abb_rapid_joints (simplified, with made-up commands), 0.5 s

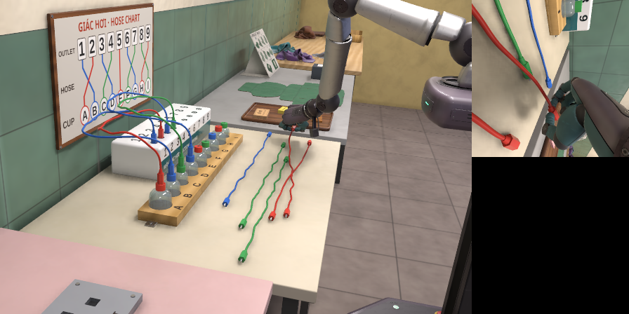R joints 10 76 -22 96 14 -40 -37, 526 -336 38, -1 -72 -70, 100 -1 0, 2, tips 17 35 105, 19 58 107, 6 45 62, -10 43 56, -22 42 51. Torso joints 795. Base. Camera 368 1385 566, 19 -92 -35, -97 -23 6
MoveAbsJ [10.1,75.9,-22.4,96.2,14.3,-39.9,-36.6], v10, fine, tool0;
g_MoveTo 1.8;
Set_thumb [17.2,35.0,105.0];
Set_index [18.7,58.4,107.0];
Set_middle [6.1,45.2,62.0];
Set_ring [-10.4,42.7,55.6];
Set_little [-21.9,41.7,50.6];
Set_torso [794.9];
Set_base [0.0,0.0,0.0];

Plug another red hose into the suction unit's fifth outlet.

MoveAbsJ [18.3,54.8,-14.3,103.6,4.4,-28.4,-24.9], v200, fine, tool0;
g_MoveTo 0.0;
Set_thumb [17.9,44.5,101.1];
Set_index [20.2,49.6,102.6];
Set_middle [6.1,44.8,61.8];
Set_ring [-10.6,42.4,55.3];
Set_little [-21.2,40.8,51.3];
